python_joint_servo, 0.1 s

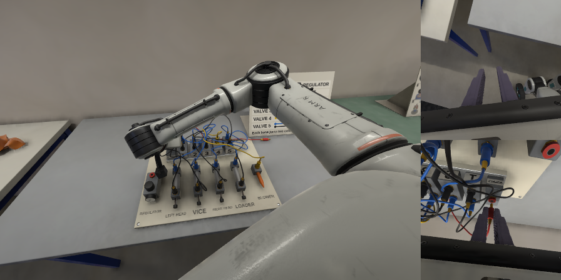R joints 92 16 -105 102 46 -91 113, 566 -92 110, 66 -27 -70, 38 93 0, 13. L joints 68 130 -61 136 105 -68 -171, 268 460 196, 34 0 -94, 0 -100 0, 27. Torso joints 338. Base. Head -30 45. Camera 141 -41 510, 61 -35 -71, -50 -87 0
right.servo_j([1.613, 0.288, -1.841, 1.783, 0.810, -1.596, 1.974])
right.gripper.move(0.013)
left.servo_j([1.186, 2.277, -1.058, 2.374, 1.837, -1.190, -2.976])
left.gripper.move(0.027)
torso.move(0.338)
base.move(0.000, 0.000, 0.000)
head.move(-0.523, 0.785)

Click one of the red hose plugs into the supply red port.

right.servo_j([1.613, 0.288, -1.840, 1.783, 0.812, -1.596, 1.972])
right.gripper.move(0.000)
